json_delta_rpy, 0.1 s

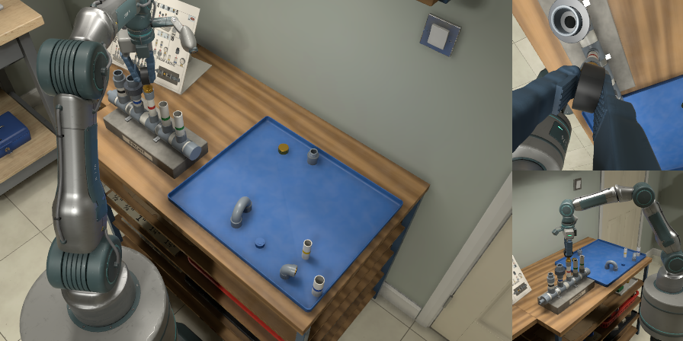R 509 328 272, 0 0 -100, 76 -65 0, 21. Base. Camera -138 -607 1209, 48 40 -78, 65 -76 1

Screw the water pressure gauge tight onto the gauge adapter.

{"arm": {"position": {"x": 0.3, "y": -0.1, "z": -0.1}, "grip": 0.13}}
